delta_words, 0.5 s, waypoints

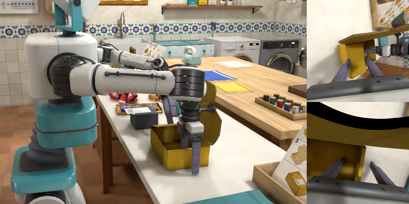R 134 562 1097, 1 100 -3, 25 -3 -97, 99. L 79 461 1304, 19 70 -69, 17 -71 -68, 59. Base. Camera 578, 0 29 96, 100 -1 0

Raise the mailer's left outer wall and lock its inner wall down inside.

R left 1 down 7 near 1 tipnear 1 open 1 L down 29 near 2 tipaway 19 tipleft 5 close 9 B500500500
